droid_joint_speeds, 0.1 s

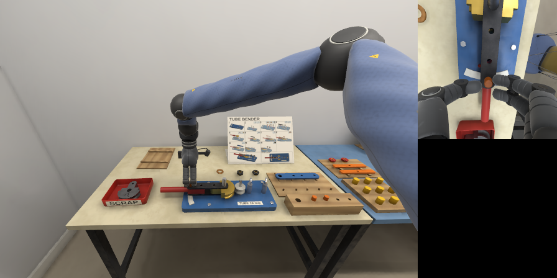R joints 117 -4 -110 94 -67 29 -8, 656 243 98, -5 -2 -100, -96 -28 5, 19, tips 0 -22 158, 15 19 160, -15 21 160. Torso joints 588. Base. Camera 145 23 585, 86 23 -45, 26 -97 0

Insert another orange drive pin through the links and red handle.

[0.08, 0.20, 0.02, 0.15, -0.04, 0.04, -0.07, 0.86, 0.000, 0.000, 0.000, 0.000, 0.000, 0.000, 0.000, 0.000, 0.000, 0.000, 0.000, 0.000, 0.00]
